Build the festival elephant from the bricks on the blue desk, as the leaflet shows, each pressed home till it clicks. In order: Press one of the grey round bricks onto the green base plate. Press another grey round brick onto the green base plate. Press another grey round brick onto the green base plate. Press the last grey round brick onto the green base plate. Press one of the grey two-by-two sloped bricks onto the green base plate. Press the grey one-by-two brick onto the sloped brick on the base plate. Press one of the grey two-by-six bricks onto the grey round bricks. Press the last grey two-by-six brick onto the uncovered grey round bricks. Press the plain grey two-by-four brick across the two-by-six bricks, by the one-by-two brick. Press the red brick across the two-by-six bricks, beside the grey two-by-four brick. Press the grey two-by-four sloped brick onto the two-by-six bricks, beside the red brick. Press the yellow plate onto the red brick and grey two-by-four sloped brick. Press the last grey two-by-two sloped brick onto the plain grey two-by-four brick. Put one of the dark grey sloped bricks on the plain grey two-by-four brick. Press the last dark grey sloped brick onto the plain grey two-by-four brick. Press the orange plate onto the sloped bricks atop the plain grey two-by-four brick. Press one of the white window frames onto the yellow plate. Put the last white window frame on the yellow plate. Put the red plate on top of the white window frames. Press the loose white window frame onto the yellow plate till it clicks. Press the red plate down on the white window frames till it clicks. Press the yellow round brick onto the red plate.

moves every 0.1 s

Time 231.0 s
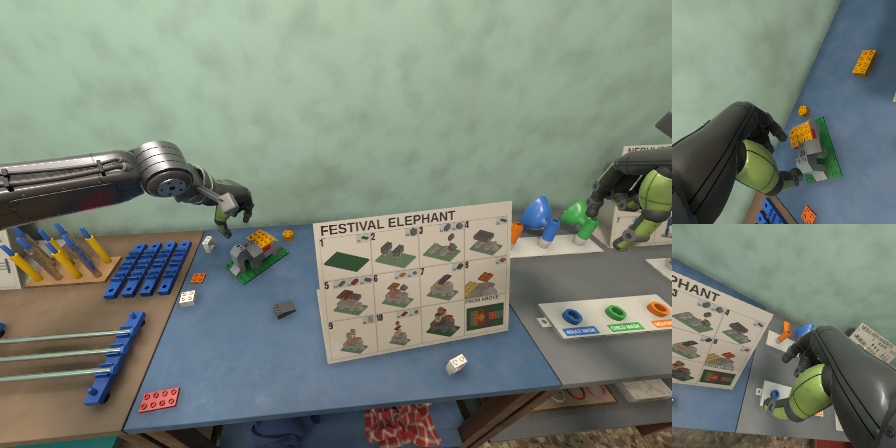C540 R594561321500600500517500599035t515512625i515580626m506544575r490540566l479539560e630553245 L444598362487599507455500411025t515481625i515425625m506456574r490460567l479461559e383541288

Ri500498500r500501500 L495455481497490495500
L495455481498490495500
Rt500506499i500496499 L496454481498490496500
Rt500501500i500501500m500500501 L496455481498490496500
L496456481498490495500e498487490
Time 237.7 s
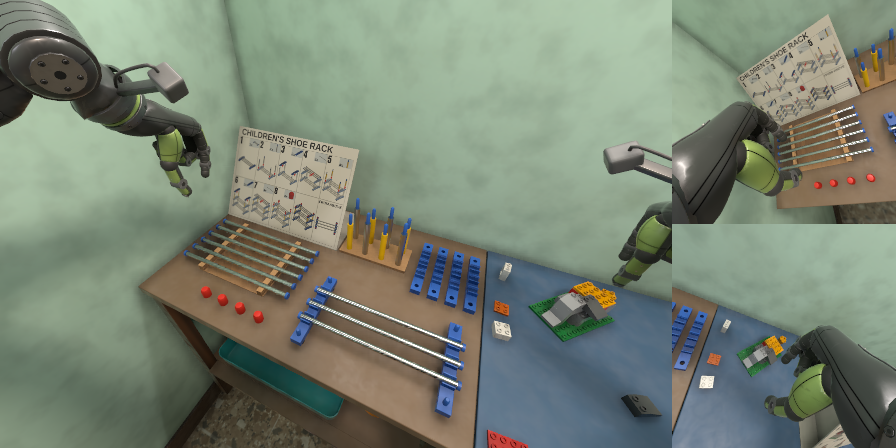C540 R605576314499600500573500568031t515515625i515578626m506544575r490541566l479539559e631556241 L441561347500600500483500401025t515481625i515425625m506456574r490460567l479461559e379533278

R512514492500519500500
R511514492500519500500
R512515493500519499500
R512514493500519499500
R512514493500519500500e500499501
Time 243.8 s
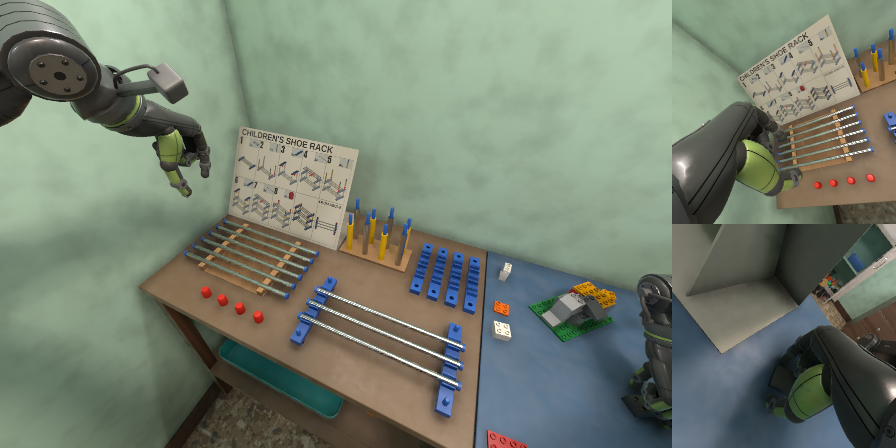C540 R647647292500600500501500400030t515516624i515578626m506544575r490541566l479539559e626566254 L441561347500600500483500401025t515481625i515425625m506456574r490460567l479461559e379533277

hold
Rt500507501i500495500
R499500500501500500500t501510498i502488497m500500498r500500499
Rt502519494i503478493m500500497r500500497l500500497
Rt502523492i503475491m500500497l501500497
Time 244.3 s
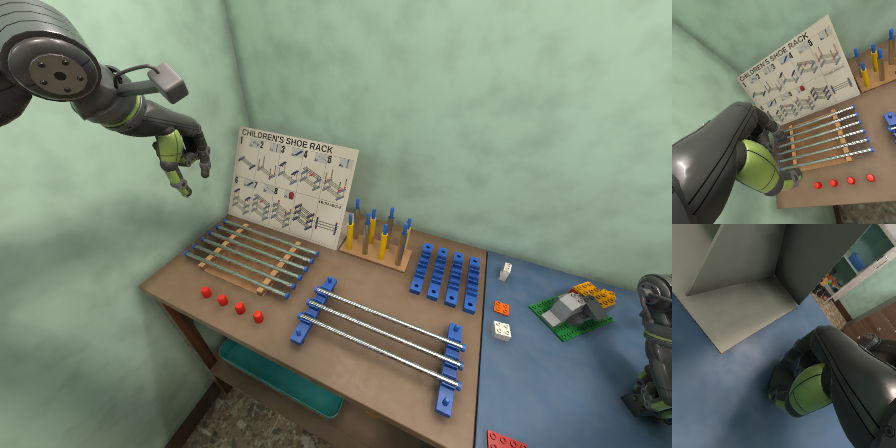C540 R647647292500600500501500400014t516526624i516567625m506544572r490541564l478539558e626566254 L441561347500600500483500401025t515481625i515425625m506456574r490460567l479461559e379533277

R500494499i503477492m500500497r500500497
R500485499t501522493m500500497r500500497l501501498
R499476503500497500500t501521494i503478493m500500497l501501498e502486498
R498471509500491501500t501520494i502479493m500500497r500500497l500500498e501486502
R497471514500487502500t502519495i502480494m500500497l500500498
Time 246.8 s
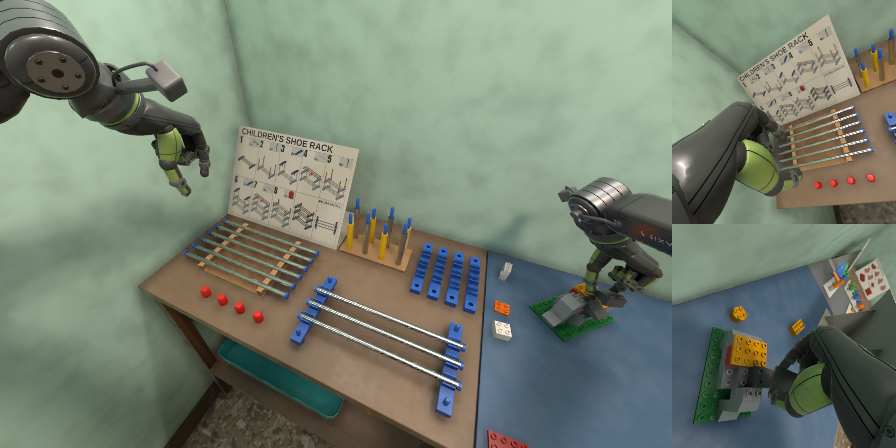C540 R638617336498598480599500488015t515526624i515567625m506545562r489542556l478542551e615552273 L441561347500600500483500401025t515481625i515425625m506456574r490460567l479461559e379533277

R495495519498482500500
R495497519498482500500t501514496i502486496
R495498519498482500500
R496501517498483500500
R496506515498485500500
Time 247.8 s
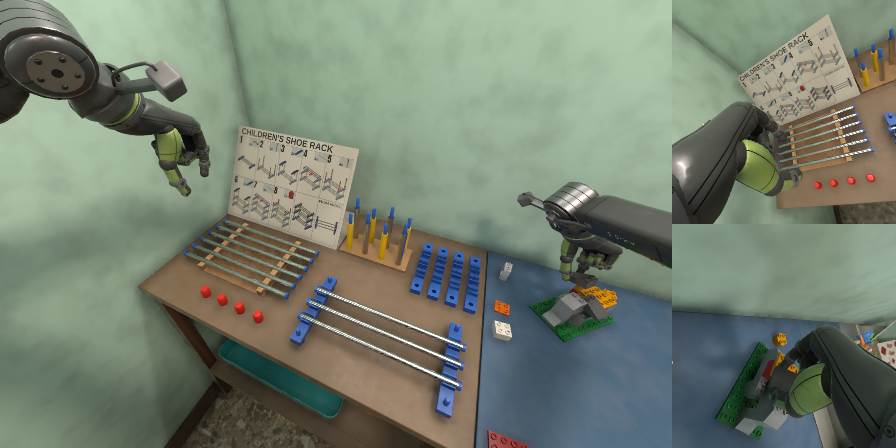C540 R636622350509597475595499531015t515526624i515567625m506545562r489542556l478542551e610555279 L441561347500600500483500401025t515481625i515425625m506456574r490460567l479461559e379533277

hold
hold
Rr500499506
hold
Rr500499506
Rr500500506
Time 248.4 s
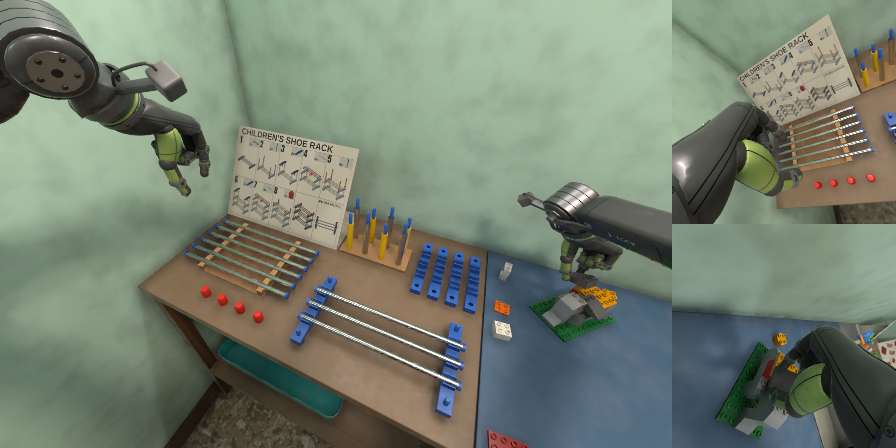C540 R636622350509597476595499531015t515526624i515567625m506545562r490541562l478542551e610555279 L441561347500600500483500401025t515481625i515425625m506456574r490460567l479461559e379533277

Rr500500506
Rr500501506
Rr500501507
Rr500501506
hold
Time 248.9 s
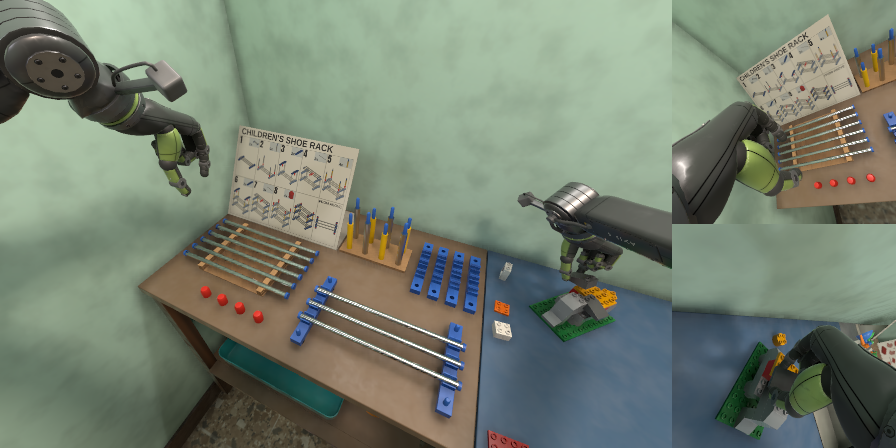C540 R636622350509597476595499531015t515526624i515567625m506545562r490542573l478542551e610555279 L441561347500600500483500401025t515481625i515425625m506456574r490460567l479461559e379533277

hold
Rr500497501
Rr500498503
Rr500499503
Rr500499504
Rr500499504
hold
Rr500499504
hold
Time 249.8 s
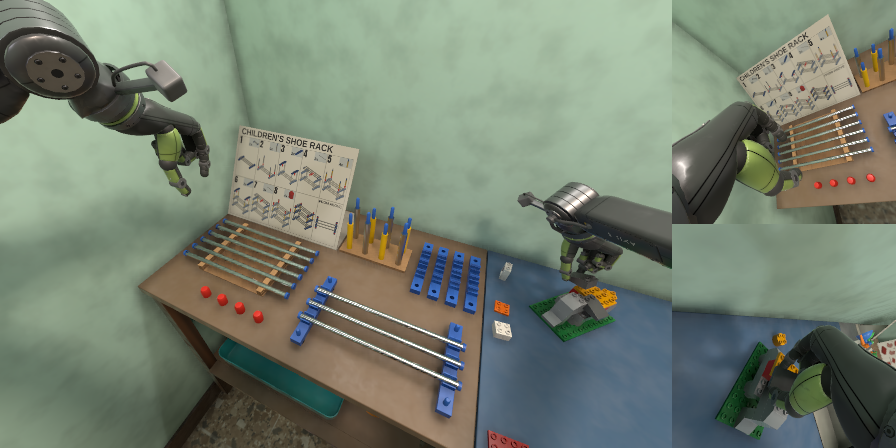C540 R636622350509597476595499531015t515526624i515567625m506545562r490538582l478542551e610555279 L441561347500600500483500401025t515481625i515425625m506456574r490460567l479461559e379533277

hold
Rr500499504
hold
Rr500500504
Rr500500504
Rr500500504
Rr500500504
Rr500500504
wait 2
Rr500500504
hold
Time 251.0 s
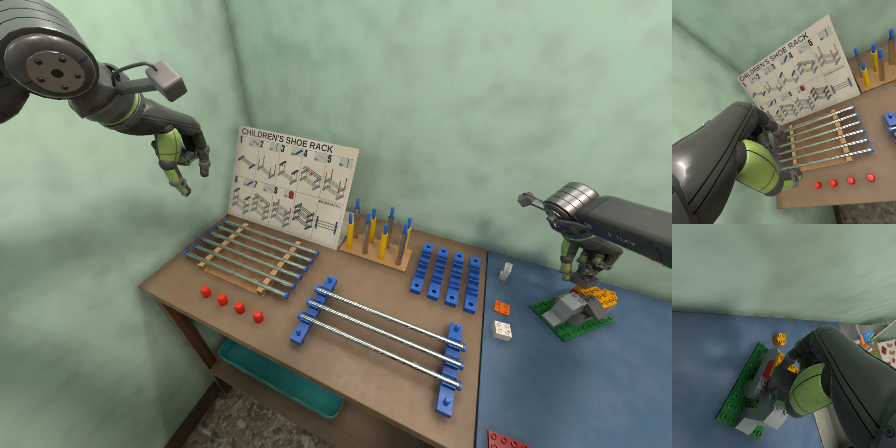C540 R636622350509597476595499531015t515526624i515567625m506545562r490538596l478542551e610555279 L441561347500600500483500401025t515481625i515425625m506456574r490460567l479461559e379533277

Rr500500504
Rr500501504
Rr500501504
Rr500501504
hold
hold
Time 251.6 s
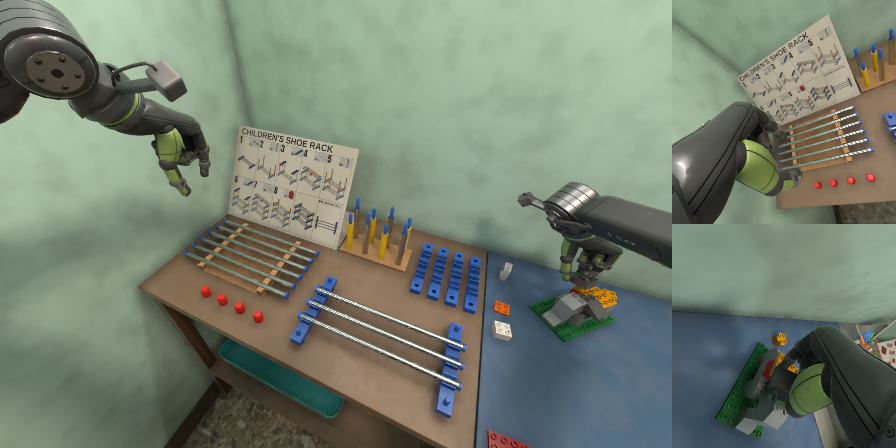C540 R636622350509597476595499531015t515526624i515567625m506545562r490539602l478542551e610555279 L441561347500600500483500401025t515481625i515425625m506456574r490460567l479461559e379533277

hold
Rr500502504
hold
Rr500502504
Rr500502504
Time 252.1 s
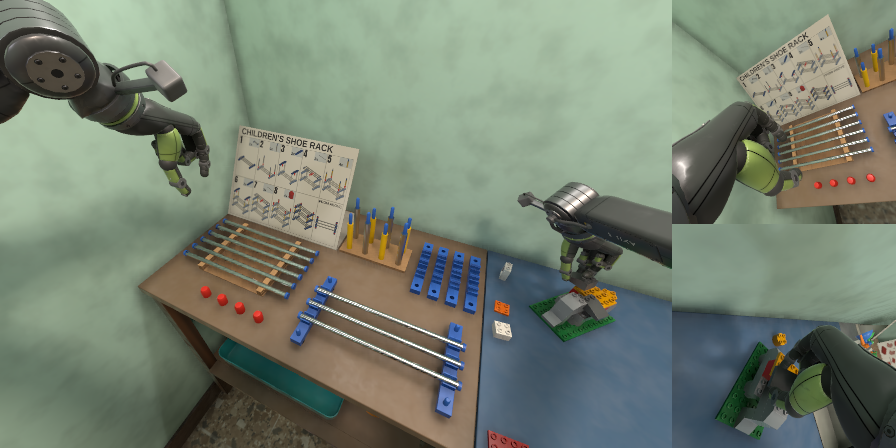C540 R636622350509597476595499531015t515526624i515567625m506545562r490540607l478542551e610555279 L441561347500600500483500401025t515481625i515425625m506456574r490460567l479461559e379533277

hold
Rr500502504
hold
hold
hold
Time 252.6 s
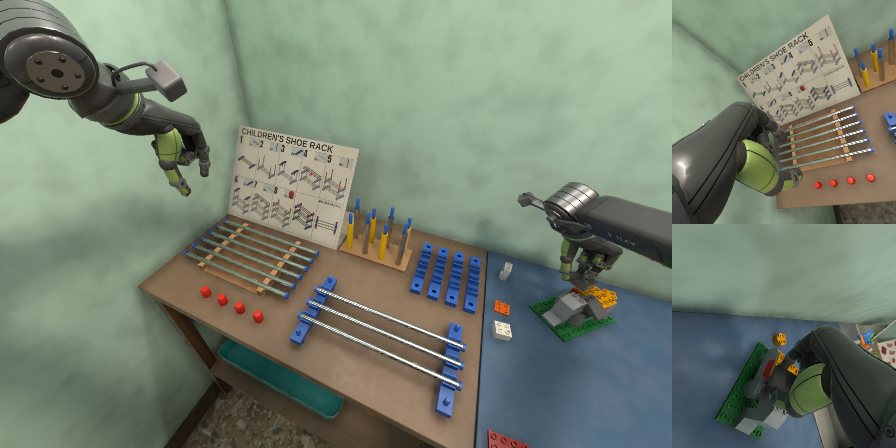C540 R636622350509597476595499531015t515526624i515567625m506545562r490541610l478542551e610555279 L441561347500600500483500401025t515481625i515425625m506456574r490460567l479461559e379533277

R500502498501500501500
R501505497502499501500
R501507496502499501500
R500506497
R499506498
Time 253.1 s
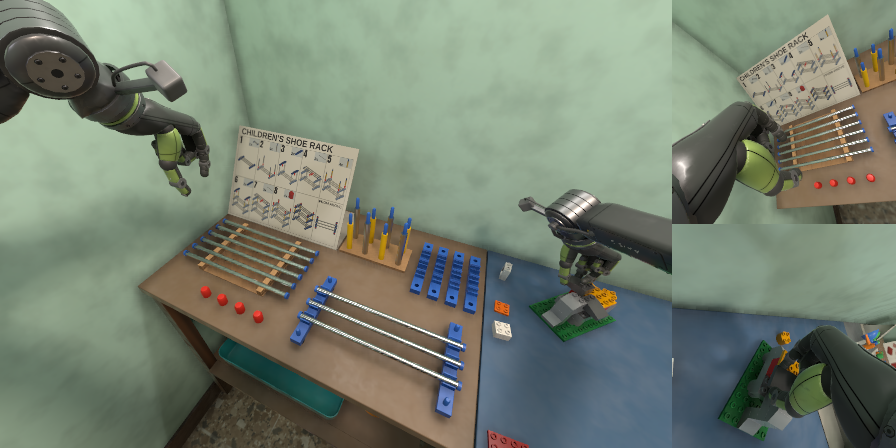C540 R636625349507597478595500532015t515526624i515567625m506545562r490541610l478542551e612556277 L441561347500600500483500401025t515481625i515425625m506456574r490460567l479461559e379533277

R498505498
R499504498
R499503498
R500503498
R500503499
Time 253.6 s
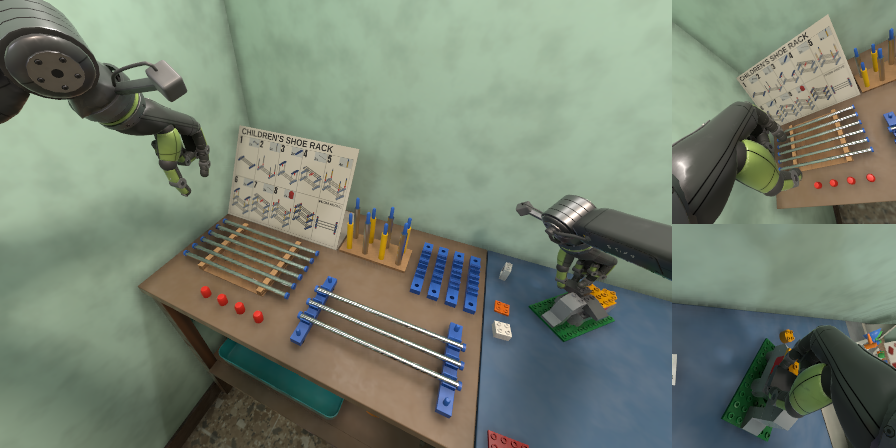C540 R635628348507597478595500532015t515526624i515567625m506545562r490541610l478542551e612557277 L441561347500600500483500401025t515481625i515425625m506456574r490460567l479461559e379533277

R500502500
R500502500
R500503499
R500504499
R500504499r499504504
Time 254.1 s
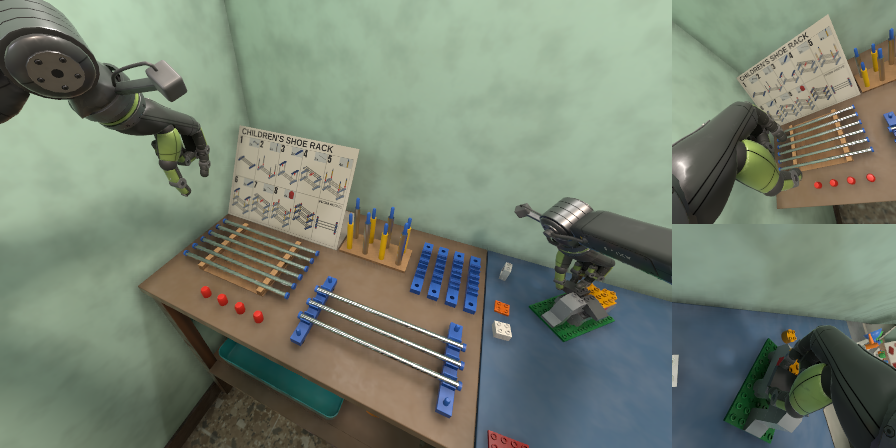C540 R636629349508597478595500532015t515526624i515567625m506545562r490541609l478542551e611558278 L441561347500600500483500401025t515481625i515425625m506456574r490460567l479461559e379533277

R500506498r499505505
R500507498r499506505
R500508498r498507506
Rr498509506
R501503498t503515496r498508506
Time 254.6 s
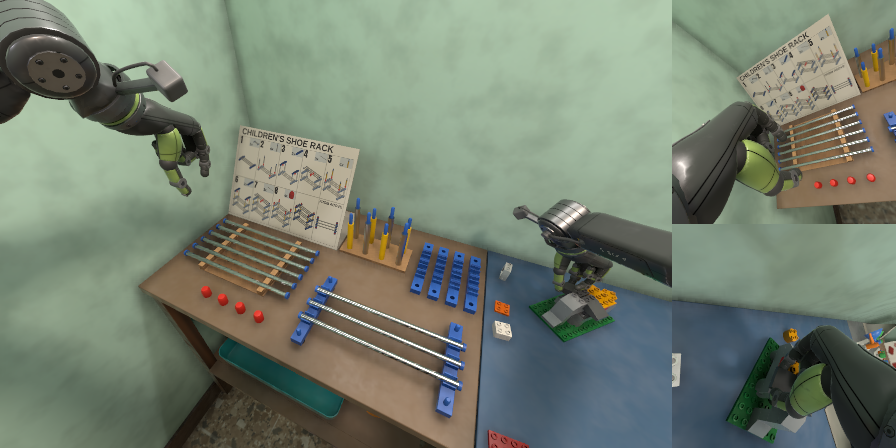C540 R636630349508597477595500532015t513526624i515567625m506545562r489543611l478542551e611559279 L441561347500600500483500401025t515481625i515425625m506456574r490460567l479461559e379533277

R501500498
R501497498
hold
hold
hold
Rt502511497i502490497r501498499
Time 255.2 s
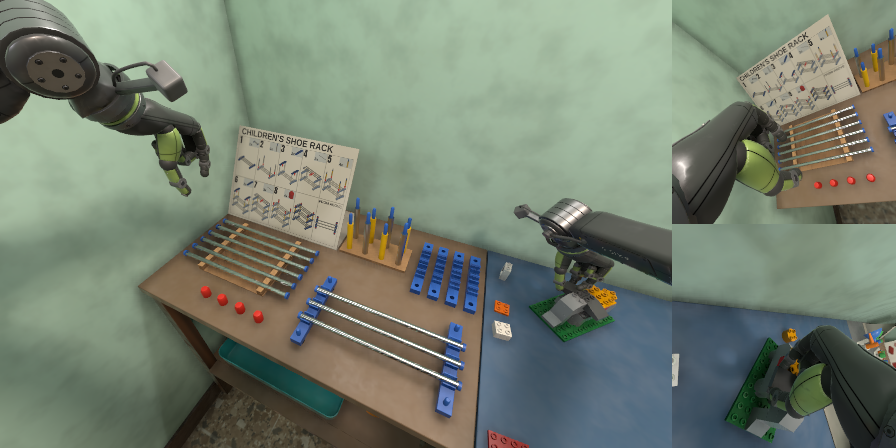C540 R636630349508597478595500532016t514525624i515567625m506545562r489545613l478542551e611558278 L441561347500600500483500401025t515481625i515425625m506456574r490460567l479461559e379533277

Rt501504499i501496499r500499500
Rt500499500i500501500r499500500
Rt500497500i500503500r500501500 L500499499
Rt500496500i500505500r500501500
Rt501495500i500506500m500499505r503490475l500498504
Rm500498507r502493459l500499504
Rm500499508r501498464l500499504
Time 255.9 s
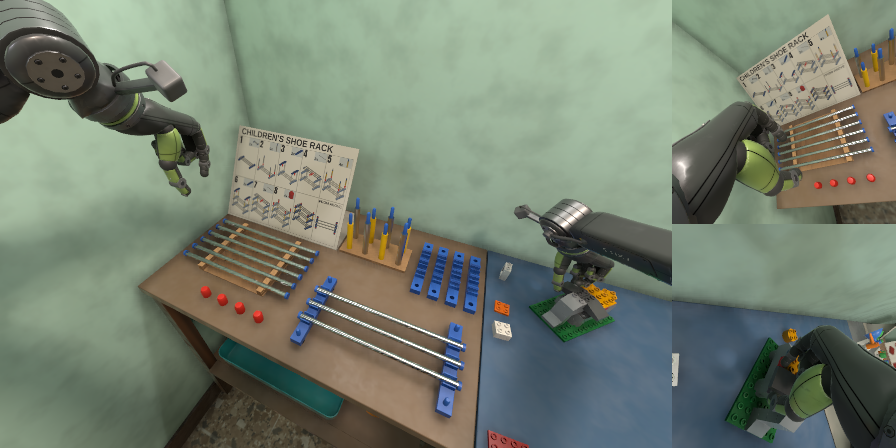C540 R636630349508597478595500532025t515519624i515574625m506544567r491536587l478540554e611558278 L441561347500600500483500401025t515481625i515425625m506456574r490460567l479461559e379533277

R500497499m500500506r499503482l500499504
R500492499m500500505r500500495l500499504
R500487499r500500498l500500502
R500483499r500500498l500500501e501490499
R500482499r500502497l501499501e500489499
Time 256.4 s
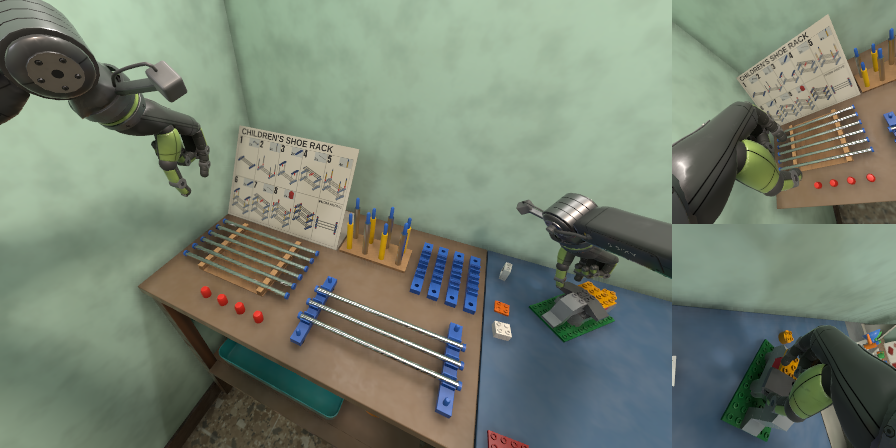C540 R635626349507597478595500532025t515518624i515575625m506543574r490539569l478540558e612556277 L441561347500600500483500401025t515481625i515425625m506456574r490460567l479461559e379533277

R500488499
Rr500501499
Rr500500499
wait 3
Rt500499501i500501501
Rt500493502i500509502
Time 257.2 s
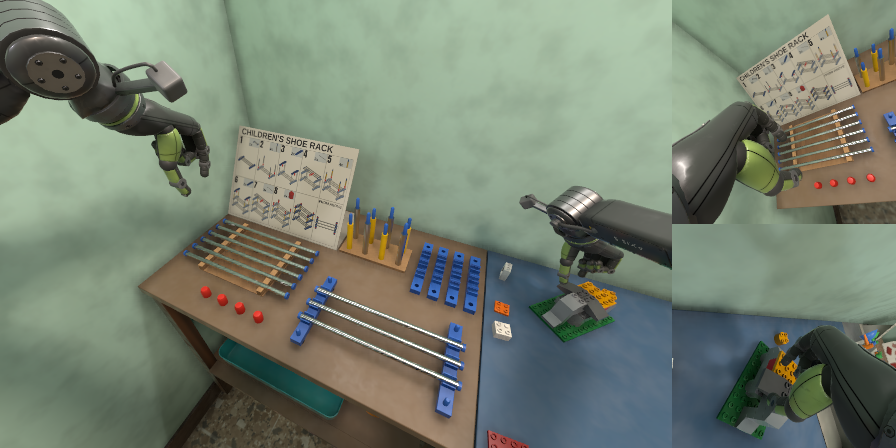C540 R635623349507597478595500532026t515518624i515575625m506543574r490540566l479539559e612554277 L441561347500600500483500401025t515481625i515425625m506456574r490460567l479461559e379533277

Rt500482502i500516502
Rt500477500i500524499
Rt501478497i501521496
hold
hold
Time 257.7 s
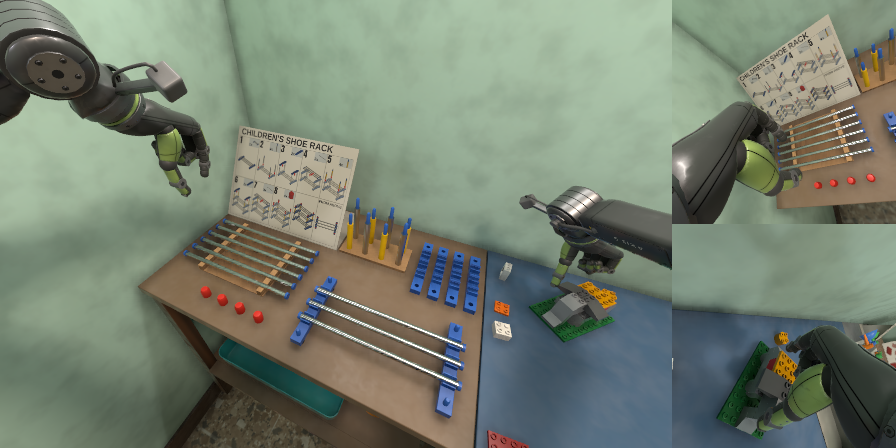C540 R635623349507597478595500532067t515491624i515601625m506543574r490540566l479539559e612554277 L441561347500600500483500401025t515481625i515425625m506456574r490460567l479461559e379533277

Rt500497499
hold
hold
hold
R496496498501497500500t500515501i500489500
R490493497502494501500t500517499
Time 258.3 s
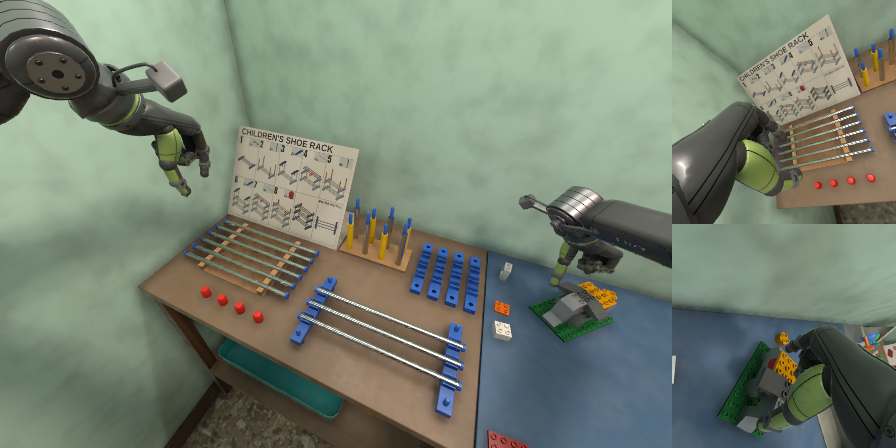C540 R634622348508597479594500534058t515496624i516595626m506543574r490540566l479539559e613554276 L441561347500600500483500401025t515481625i515425625m506456574r490460567l479461559e379533277

R484490496503490501500t500515496i500490498
R480489496504487502500t500511490i500490487
R477493495504485503500t500512485i500488483
R476497495504484503500t500506490i501490485
R475504494504484503500t500506492i500498493
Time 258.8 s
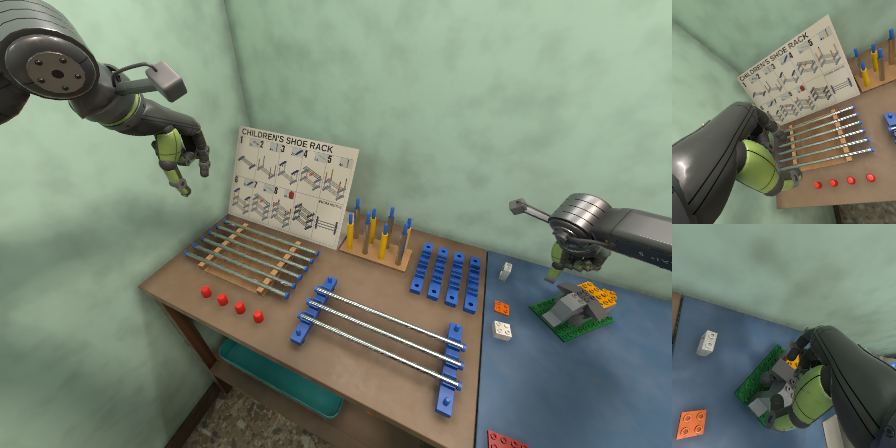C540 R623619347509599488582500557030t516515609i516577608m506543574r490540566l479539559e619550268 L441561347500600500483500401025t515481625i515425625m506456574r490460567l479461559e379533277

R475509495504484504500t500501499i500501501
R475514494504484504500t500507498i500496499m500500498r500501498l500501499
R475516494504484504500t500500501i501498499m500501500r499500500l500501500
R474517494504483505500t500504499i501494497m500500499r500500498l500500499
R475517495503483505500t500499499i500502500m500500501r500500501l500500501
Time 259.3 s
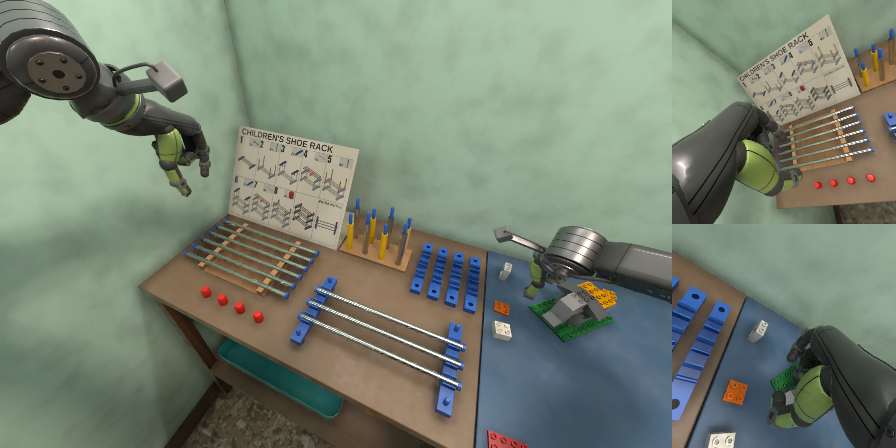C540 R609628345504600497561500580024t516519607i517573606m506544573r490540565l479539559e623553262 L441561347500600500483500401025t515481625i515425625m506456574r490460567l479461559e379533277

R478518496502485504500t500499499m500500501
R482520496502488504500l500500501
R488519497502492503500
R494516497
R498509498
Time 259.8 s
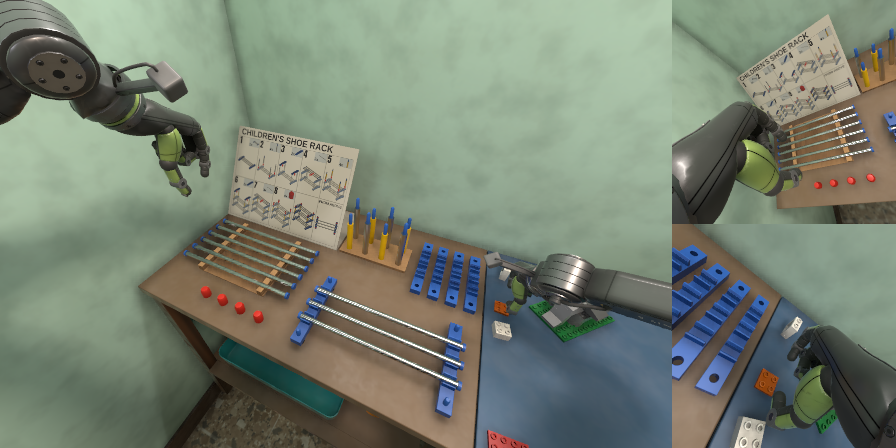C540 R602638344500600500547500588027t516518607i516576607m506544574r490540566l479539559e624558260 L441561347500600500483500401025t515481625i515425625m506456574r490460567l479461559e379533277

hold
hold
hold
R500508499e498500504
R501516499
R501520499500500501500
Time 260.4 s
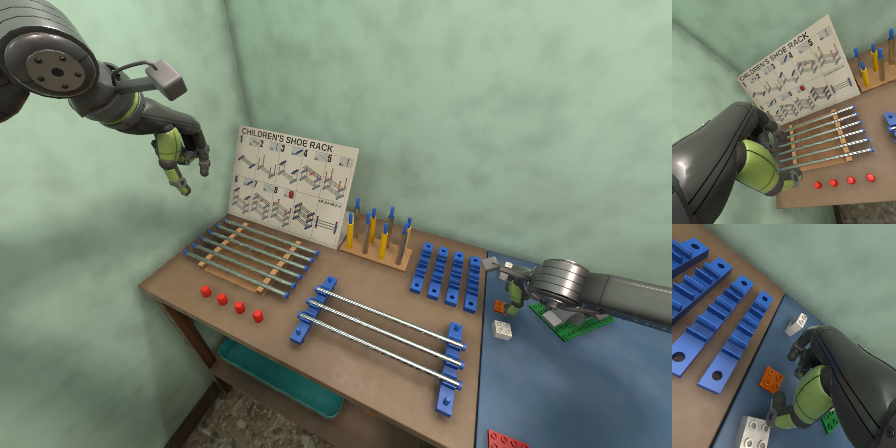C540 R602641344500600500548500588027t516518607i516576607m506544574r490540566l479539559e623558262 L441560347500600500483500401025t515481625i515425625m506456574r490460567l479461559e379533277

R500519499
R500515499
R500510499
R500508499
R500510497
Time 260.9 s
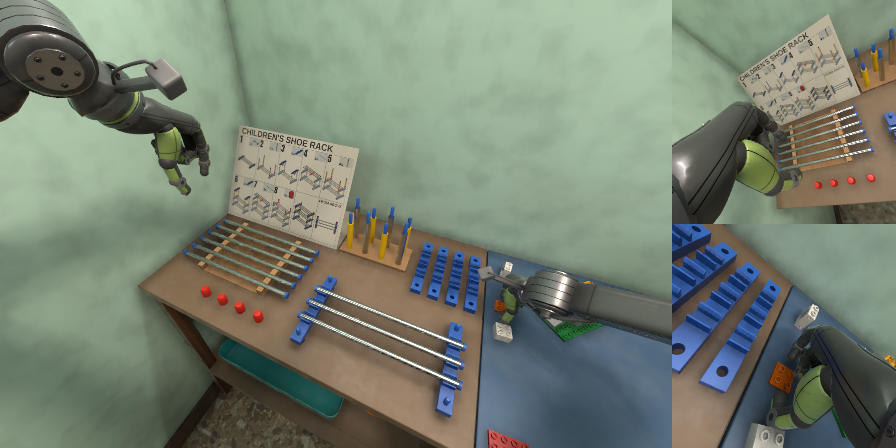C540 R602649344499600500547501588027t516518607i516576607m506544574r490540566l479539559e622562264 L441560347500600500483500401025t515481625i515425625m506456574r490460567l479461559e379533277

hold
hold
hold
Rt501506500i500496501
hold
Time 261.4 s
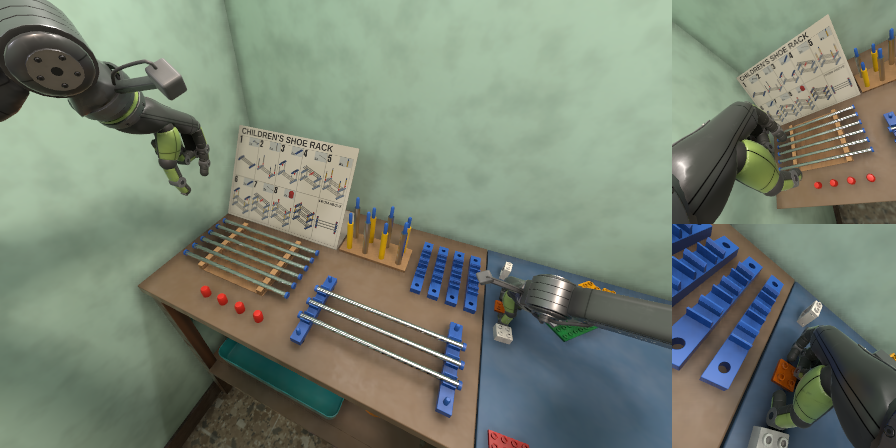C540 R602650344499600500547500588024t516520607i516574607m506544574r490540566l479539559e622563263 L441560347500600500483500401025t515481625i515425625m506456574r490460567l479461559e379533277

R500500499i500495501
Ri500495500
Ri501495500
Rt500497500i501495500
Rt500495499i501495500
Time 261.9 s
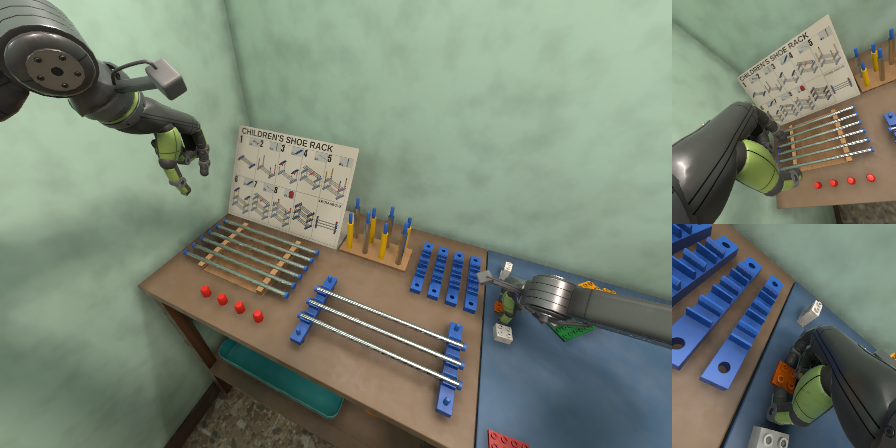C540 R602650344499600500548500588019t517522607i518567607m506544574r490540566l479539559e622563263 L441560347500600500483500401025t515481625i515425625m506456574r490460567l479461559e379533277

Rt500500499i499500500
Rt500506499i500497499m500500499r500500499l500500499
Rt501511498i501494497m500500497r500500497l500500497
Rt501512497i502491496l501500497
Rm500500497r500500497
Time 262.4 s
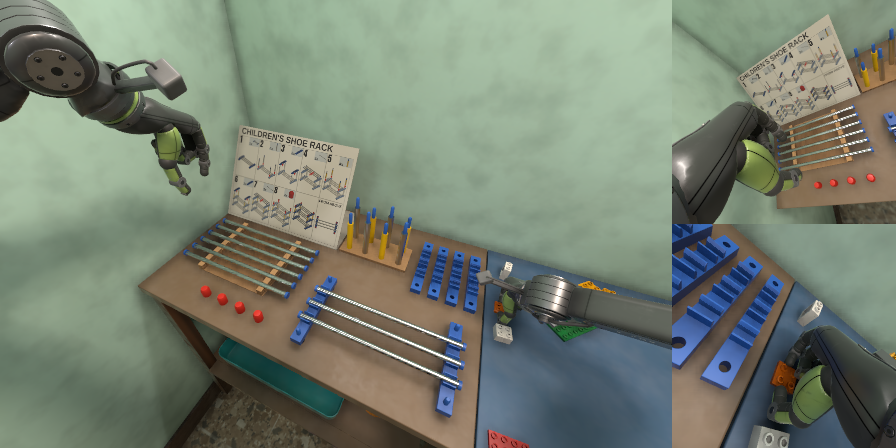C540 R602650344499600500547500588016t517524606i518566607m506544571r490540563l479539557e622563264 L441560347500600500483500401025t515481625i515425625m506456574r490460567l479461559e379533277

R500498500t501511497i502489496m500500497r500500497l501501498
R501496500m500500497r500500497l501500498
R501493499m500500497r500500497l500500498
R500490499i501489495m500500497r500500497l500500498
R500486499
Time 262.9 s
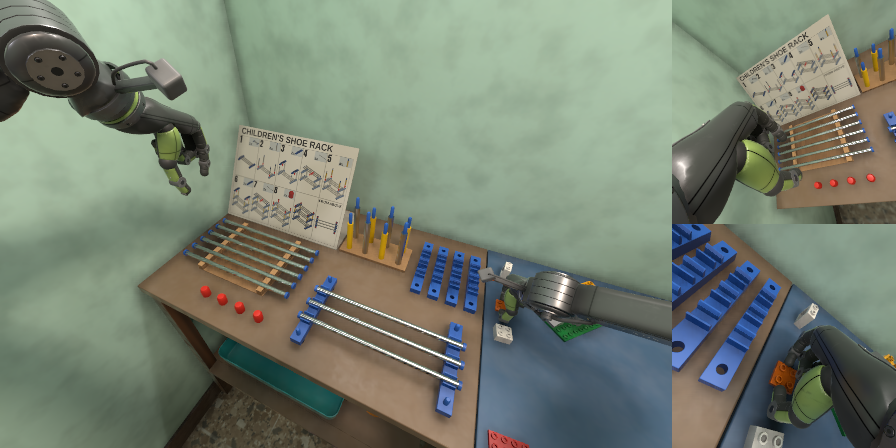C540 R602647344499600500547500588016t518524607i518566608m506544567r491540559l479540554e622562263 L441560347500600500483500401025t515481625i515425625m506456574r490460567l479461559e379533277

R501481499t500511495m500500497r500501497l500501498
R505473498500503499500
R512466497500508500500
R519465496500513500500m500501498r499501499l500501499
R524468495500516500500
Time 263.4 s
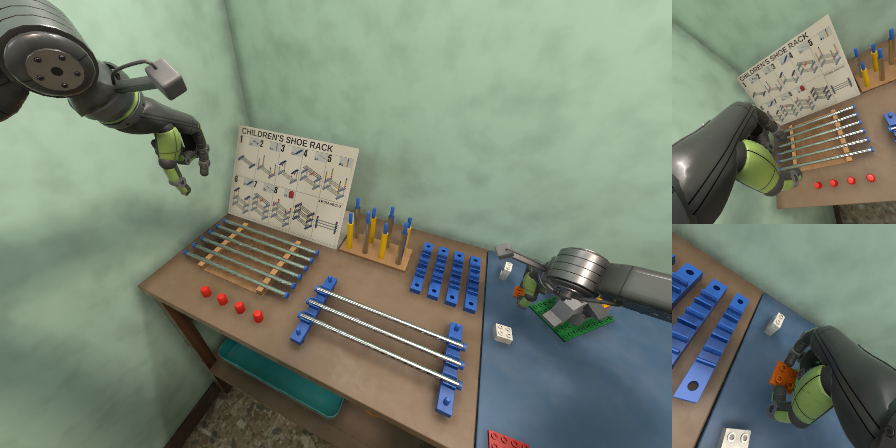C540 R609632343500600501559500580016t518525607i517566608m506545563r490541557l478541551e625556258 L441560347500600500483500401025t515481625i515425625m506456574r490460567l479461559e379533277

R526473495499518499500
R527478495499519499500r500502499
R527482495500519500500e501490497
R527485494500518500500e500494500
R527486494500518499500e500496500
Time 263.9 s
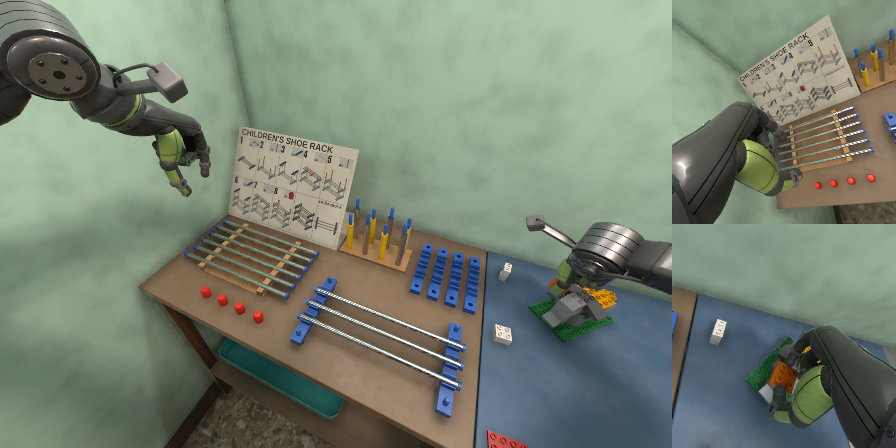C540 R623623340500600500583500556016t518525607i517566608m506545563r490543556l478542551e626552256 L441561347500600500483500401025t515481625i515425625m506456574r490460567l479461559e379533277

R526489493500519499500e499498502
R525493494500518499500
R522501495500515500500
R516508497500511500500
R509514498500506499500
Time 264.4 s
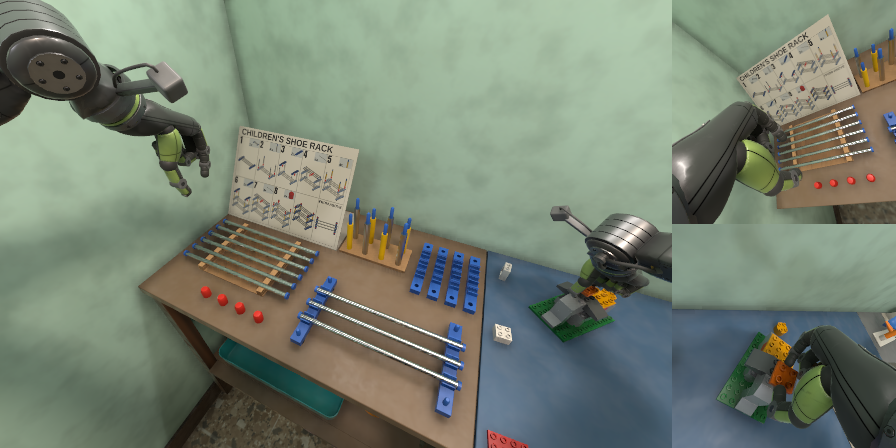C540 R634623338500600500595500531016t518525607i517566608m506545563r490543556l478542551e626553257 L441561347500600500483500401025t515481625i515425625m506456574r490460567l479461559e379533277

R503512498500503499500
R501505499
R500500499500500500500
hold
R499499499
R500500499503499502500
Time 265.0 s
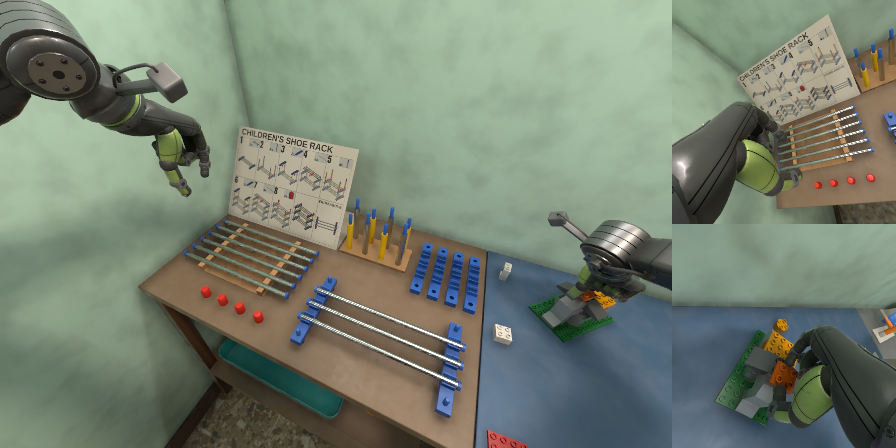C540 R635625338500600500595500530016t518525607i517566608m506545563r490543556l478542551e625554258 L441561347500600500483500401025t515481625i515425625m506456574r490460567l479461559e379533277

R501501499508498505500
R503502498509498506500
R501503498
R500504499
R499504500
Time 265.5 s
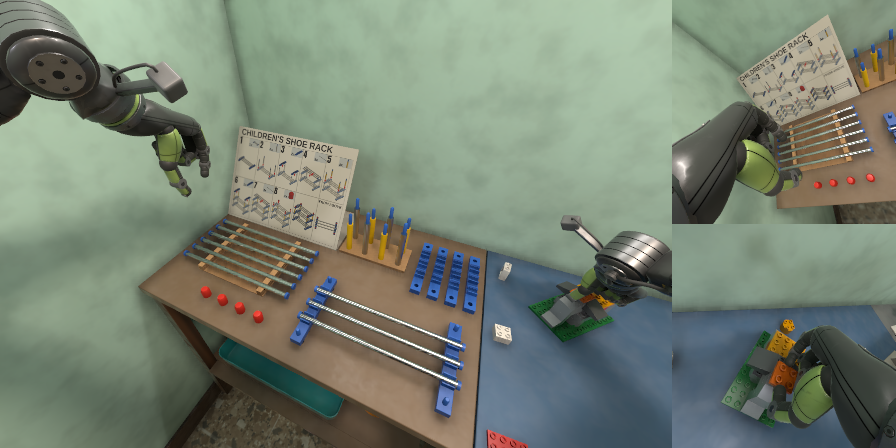C540 R635627338494599510595503532016t518525607i517566608m506545563r490543556l478542551e627555253 L441561347500600500483500401025t515481625i515425625m506456574r490460567l479461559e378533277

R500503500
R500502499
R500503498
R499505498
R499508498
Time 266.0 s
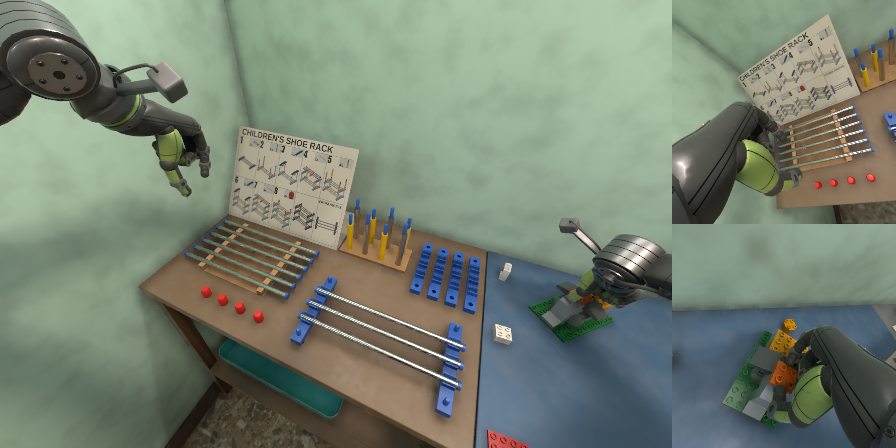C540 R635629338494599510595502532016t518525607i517567607m506545563r490543556l478542551e628556253 L441561347500600500483500401025t515481625i515425625m506456574r490460567l479461559e379533277

R500509499
R500510498t499510496
R500511498
R500512498
Rt500511496i502489497
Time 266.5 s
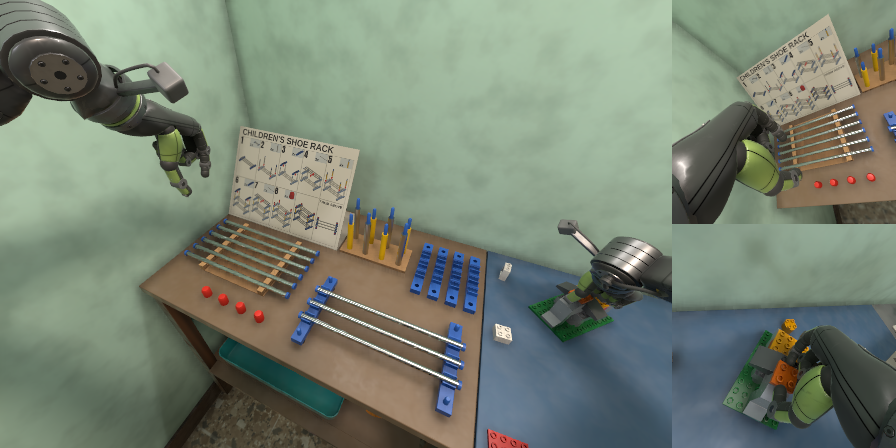C540 R636629339495599511595501532016t517525607i518567606m506545563r490543556l478542551e628557254 L441561347500600500483500401025t515481625i515425625m506456574r490460567l479461559e379533278

R499509498
R500505498
R500503498
hold
R499503499
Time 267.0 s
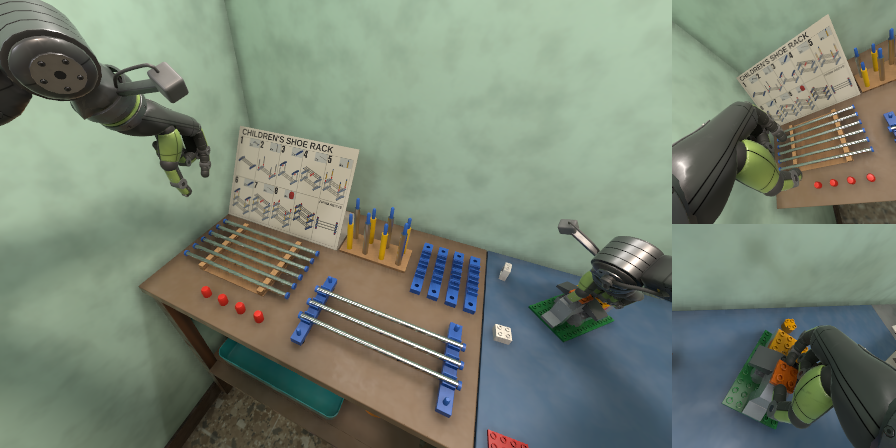C540 R635629338495599510595501532016t518525607i518567606m506545563r490543556l478542551e628556253 L441561347500600500483500401025t515481625i515425625m506456574r490460567l479461559e379533278

hold
hold
R500503499t500505498i501494498
R500501499t500499500i500499500
R500500499t500498500i500502500
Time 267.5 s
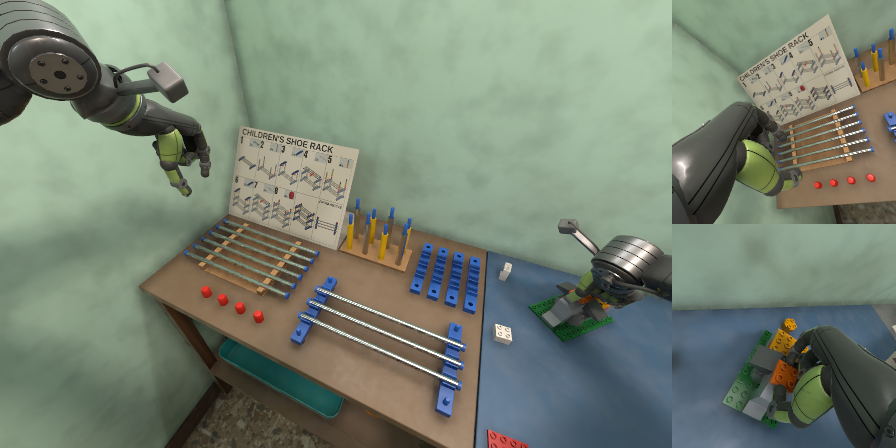C540 R635629338495599510595502532017t518525607i518567607m506545563r490543556l478542551e627556253 L441561347500600500483500401025t515481625i515425625m506456574r490460567l479461559e379533278

R500497499t499495501i499504500
R500494499t499495500i499506500m500499503r500499502l500499501
R500491499i499506501m500499507r500496503l500499504
R499490499i499503501m500498507r500499505l500499503
R499491499m500500506r500499503l501499505
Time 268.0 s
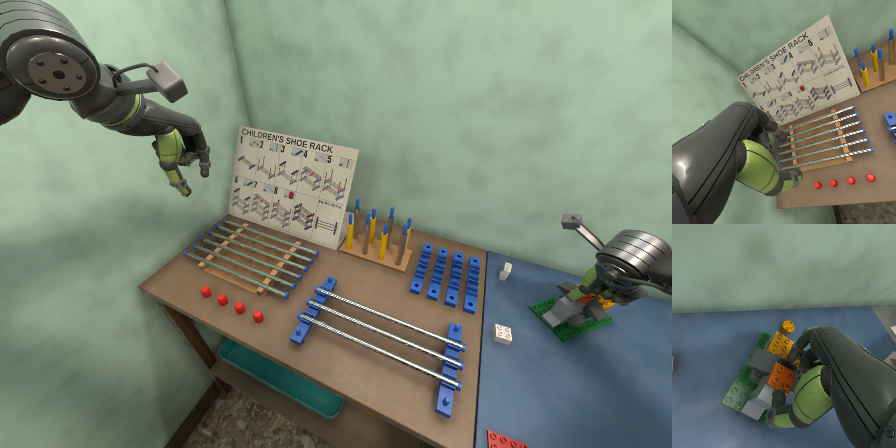C540 R635626338494599510595503532024t517519607i516574607m506543570r490541560l478540554e627555253 L441561347500600500483500401025t515481625i515425625m506456574r490460567l479461559e379533277

R500494499m500500505r500501505l500500503
Rl500500503
R500499499
Rr500500502
Rt500505500i501495500m500500501r500499502l501499502
R500499498499500500500
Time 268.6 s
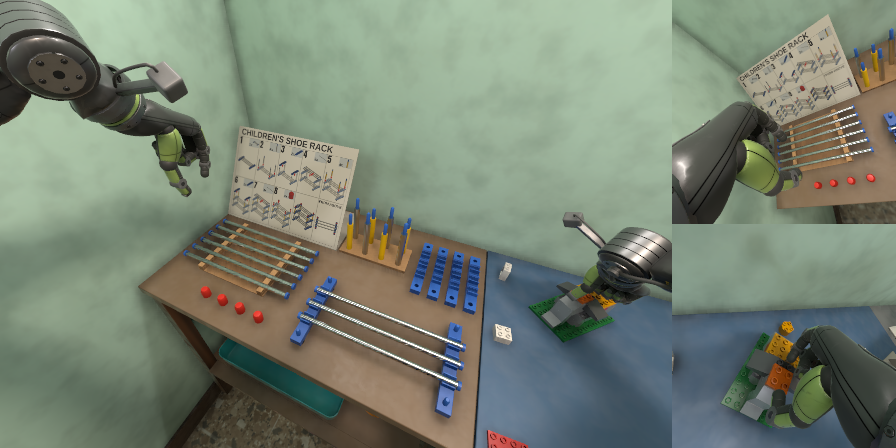C540 R635625338494599509595503532023t517520607i517573608m506543574r490541565l478540558e628555252 L441561347500600500483500401025t515481625i515425625m506456574r490460567l479461559e379533277

R499499498499500499500i501495500
R499498499499500498500i500495500
R499498499498500498500t500502500i500495500
R500499499498501499500t500502500i500495500
R500499499498501499500t500503500i500495500
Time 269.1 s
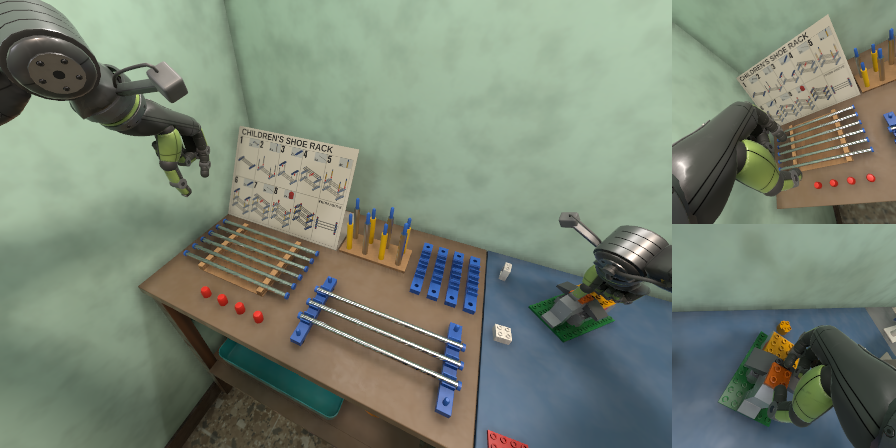C540 R635625338496600506595502532014t517525607i518565608m506543574r490540566l479539560e627555254 L441561347500600500483500401025t515481625i515425625m506456574r490460567l479461559e379533277

R499499499498500498500t501504500i501495500
R499498499498500498500t501504500i501495500
Rt501504500i501495500
R500499498499501499500t500504500i500496500
R500499498498501498500t500504500
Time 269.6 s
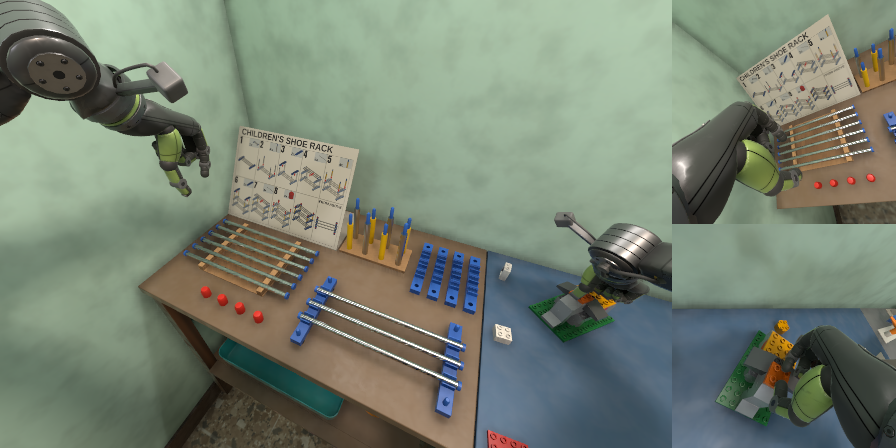C540 R635625337499600503595500531004t518531607i519557608m506543574r490540566l479539560e626554255 L441561347500600500483500401025t515481625i515425625m506456574r490460567l479461559e379533277

Rt500504500
R499502499t500504500
R499506499t500504500
R500508499t500500499i500498499
R500509499t500501498i501496498m500500498r500500499l500500499
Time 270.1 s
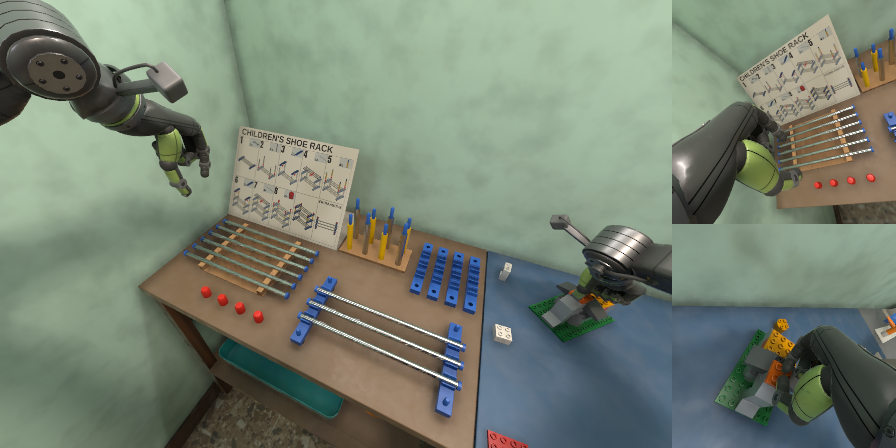C540 R635627337500600502595499530000t518537606i519556607m506543574r490540566l479539560e626555256 L441561347500600500483500401025t515481625i515425625m506456574r490460567l479461559e379533277

R500512499499500500500t500503498i501494498m500500497r500500497l500500497
R499514498t500504498i501494498m500500497l501500497
R498515498m500500497r500500497
R498515498i500498501m500500497r500500497l501501498e499502504
Rt501501502i500499502m500500497l500500498e499502504
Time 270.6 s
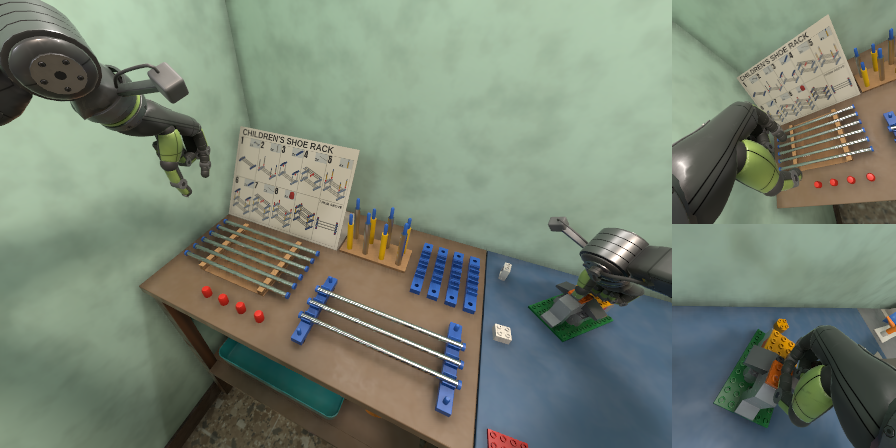C540 R636628338501600503595498530000t518540602i520552603m507543570r490540562l479539556e626556258 L441561347500600500483500401025t515481625i515425625m506456574r490460567l479461559e379533278

Rm500500497r500500497l500500498
R499509498m500500497l500500498
R499502498m500500497r500501497l500501498
R499487499m500500497l500501498
R499474499t500500501i500500501r500501498l500501498
